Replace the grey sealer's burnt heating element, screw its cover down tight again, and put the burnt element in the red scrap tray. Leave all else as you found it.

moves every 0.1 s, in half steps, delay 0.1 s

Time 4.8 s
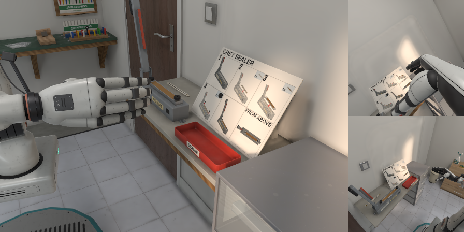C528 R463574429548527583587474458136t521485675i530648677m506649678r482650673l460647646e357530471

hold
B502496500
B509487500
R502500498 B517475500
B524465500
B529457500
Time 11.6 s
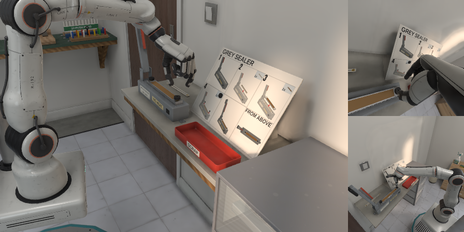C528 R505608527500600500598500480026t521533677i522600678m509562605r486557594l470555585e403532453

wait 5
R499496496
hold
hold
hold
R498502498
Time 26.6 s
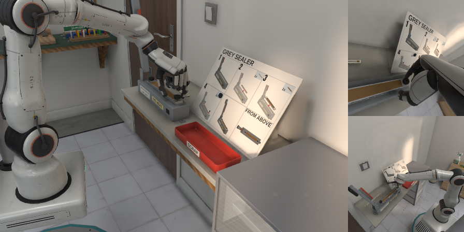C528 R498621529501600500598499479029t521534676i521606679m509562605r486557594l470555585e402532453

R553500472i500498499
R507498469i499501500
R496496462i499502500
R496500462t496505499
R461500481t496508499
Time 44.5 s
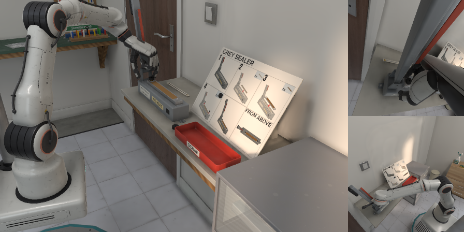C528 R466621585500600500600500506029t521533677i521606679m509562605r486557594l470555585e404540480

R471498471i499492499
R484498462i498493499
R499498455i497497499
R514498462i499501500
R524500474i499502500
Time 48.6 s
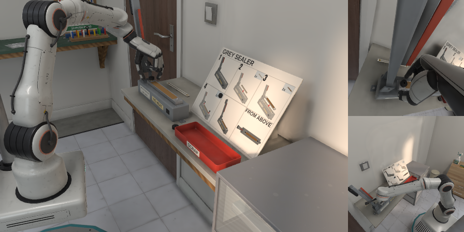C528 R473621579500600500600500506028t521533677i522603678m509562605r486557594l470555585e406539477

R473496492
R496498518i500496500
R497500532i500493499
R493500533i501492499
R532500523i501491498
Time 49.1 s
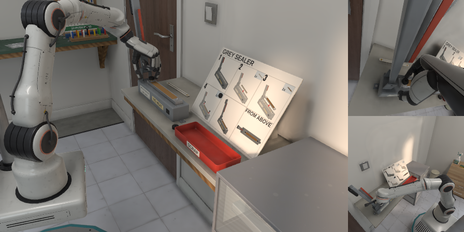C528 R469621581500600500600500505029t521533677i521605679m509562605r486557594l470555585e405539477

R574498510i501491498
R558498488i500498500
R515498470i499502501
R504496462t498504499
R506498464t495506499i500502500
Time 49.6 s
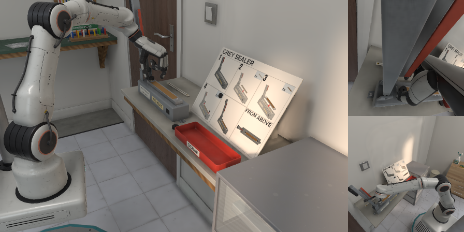C528 R478621581500600500600500506031t525528678i522599678m509561605r486557594l470555585e408541479

R467500474t495509498i500501500
R425498486t496510498
R441498508t499503500
R484498525t501499501
R497500534i501496499
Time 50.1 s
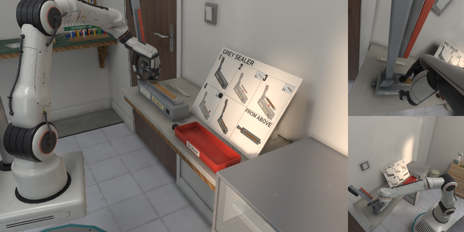C528 R469621578501600500600499505026t520535676i521604679m509562605r486557594l470555585e404537474

R493500531i501494499
R532500521t501499500
R574500508i500493499
R560500488i499499500
R516498471
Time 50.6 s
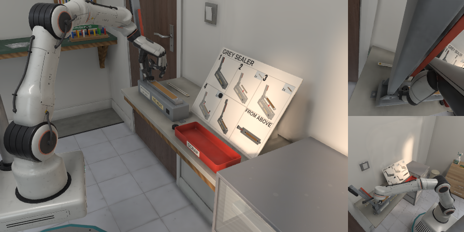C528 R478621584500600500600500506027t523531677i522598678m509561605r486557594l470555585e408542481

R504496462t497504499i500501500
R504498464t496506499i500501500
R467498474t497509499
R424498490t500508499
R441498510t501502500
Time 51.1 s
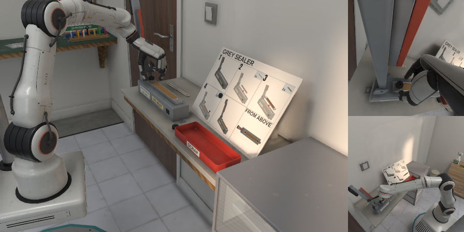C528 R473621576500600501600500506025t520534677i522600678m509562605r486557594l470555585e406538475

R485500523t501499500
R495502532t501498500
R495502532i501494499
R534500522
R574500508i500493499
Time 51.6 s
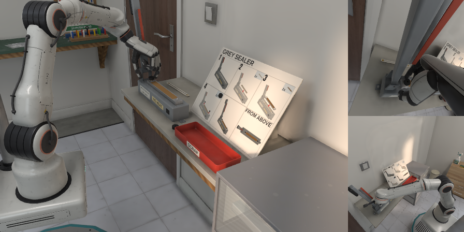C528 R469621583501600500600499506027t521534676i522601678m509561605r486557594l470555585e405540479

R558498488i500499500
R516498473i499501500
R504496462
R506498464t497506499
R467498474t497509499
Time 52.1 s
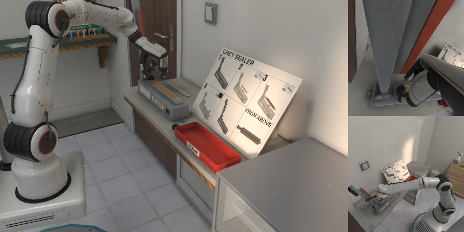C528 R478621578500600500600500506032t521527677i521599678m509561605r486557594l470555585e408540478

R424500490t500508499
R441498508t500502500
R485498523t501499500
R495500532t501498500i501496500
R490502529i501495500
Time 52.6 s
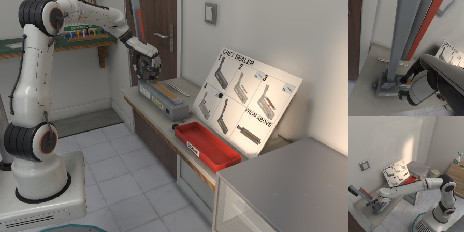C528 R470621580501600500600499506027t521535676i520604678m509562605r486557594l470555585e404538475

R511500506i501493500
R536500483i501492499
R531498480i500494499
Ri499500500
R500498498i499502500
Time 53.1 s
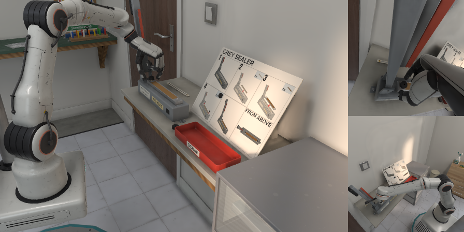C528 R474621580500600500600500506024t521534676i522597678m509561605r486557594l470555585e406539477

hold
R500498498i500501500
hold
Rt500504500i500495500
Rt500510500i500489500
Rt500510500i500488500
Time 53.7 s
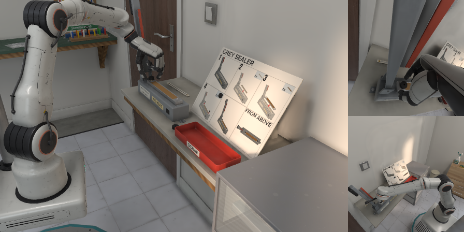C528 R474621580500600500600500506022t521536676i522597678m509561605r486557594l470555585e406539477

Rt500509501i500495500
Rt500498501i500496500
Rt500500499i500496499m500500499r500500499
Rt501504498i501492498m500500496r500500496l500501497
Rt501508497i502490497m500500495l501501496
R498498498500486500500m500500495r500500496
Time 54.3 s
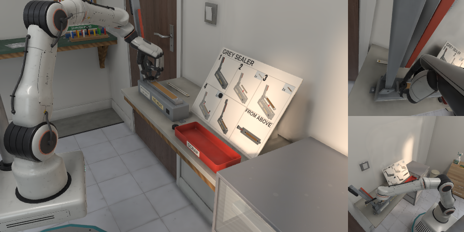C528 R474621580500600500600500506012t521542676i522588678m509562604r486557592l470556584e406539477

R498496498500462500500t500509498i501490497m500500495r500500496l501501496
R498496498502444500500m500500496r500500496
R498494498502440500500m500500496r500501496l500501497
R498494498502440498500m500500496r500501496l500501497
R498496498504438499500t497508498m500500496r500501496l500501497
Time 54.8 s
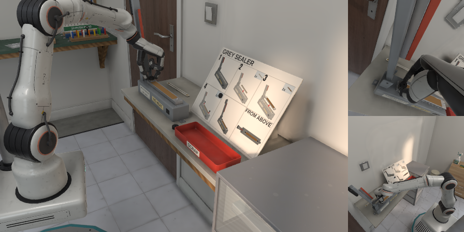C528 R474621580500600499591501541010t524543676i522587678m509562596r486557586l470557578e405536470

R501494496504452501500m500500496r499501496l500501497
R501492496504478501500t495507498i502489497m500501496l500501497
R501490496t494507498r499502498
hold
R501490496
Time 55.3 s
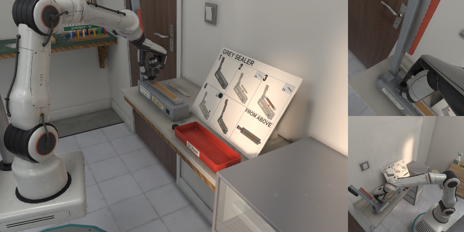C528 R473621580500600500573500569010t525544676i522587678m509563590r486559580l469559573e406535465

Rt499506499i501492498m500501499r500502499
Rt500503500i500495499m500501500
Ri500496499m500500502r500500501l501499502
Rt501503499m500499504r500499503l501499503
Rm500499504r500499503
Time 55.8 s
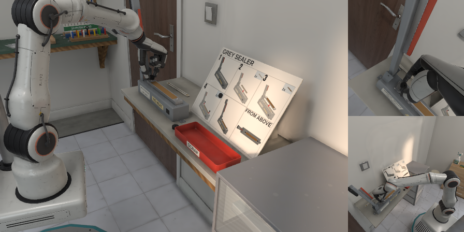C528 R474620580500600500573500568012t520542677i522586678m509564590r486561580l469559573e405534464

Rr500499502l501499502
R500492498
R498480498
R505470485
R517468467500502500500i500497499m499500502r500500501
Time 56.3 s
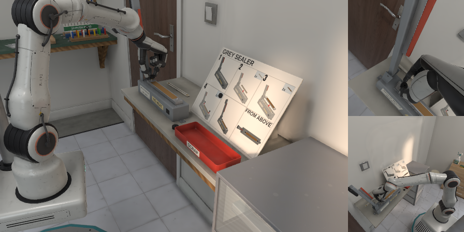C528 R474618580500600500573500568011t521542676i522586678m510563593r486559584l470557576e405534464

R534478446500506500500
R547492424500508500500
R554498409500510500500
R555498407500510500500t501504499i501495499
R555500407498512500500t501505499i501494499m500500499r500500499
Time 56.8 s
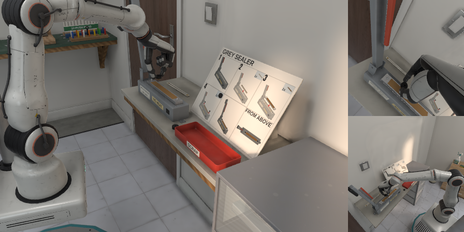C528 R484614564500600501577499564011t521542676i522587678m509562595r486559584l470557576e403532455

R556502410498512500500t501506499i501493498m500501498r499501498l500501499
R557502406498510500500t501507499i501492498m500501497r499501497l500501498
R555500405498510500500t501508498m500501497r500501497l500501497
R557500408498512500500t501510498i501492498m500501497r500501497l500501498
R557500408498512500500
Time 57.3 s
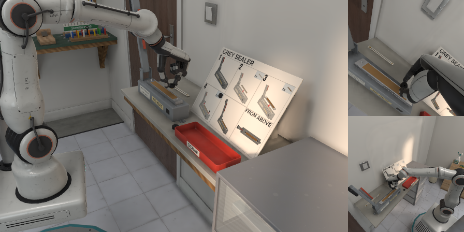C528 R498615539500600501583500556011t521543676i522586678m509563592r486560582l469558574e400531447

R554504409498510498500i501491497m500500498l500501499
R554512411498510498500i501490497
R547528422498508500500
R535546442496506499500
R523562462
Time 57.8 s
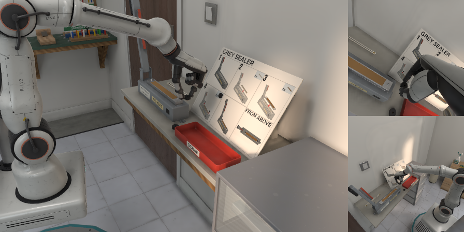C528 R513618516500600501587500549010t522543676i522586678m509564589r486561580l468560572e400531445

R510566482498500498500
R502562492
R498554498
R498546500
R498536500i501492498r500501499
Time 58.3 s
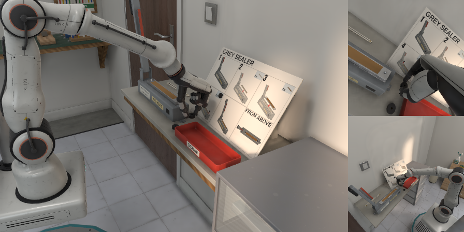C528 R516635510500600500588500548010t522543676i522585678m509564589r486561580l468560572e405531447

R498526500t500508498i501493498
R500518500t500504499i500496499m500500501r499500500
R498512498t500502499i500498499r500499500
Rt500501500i500499500m500500499
Rt500499500i500501500m500500499
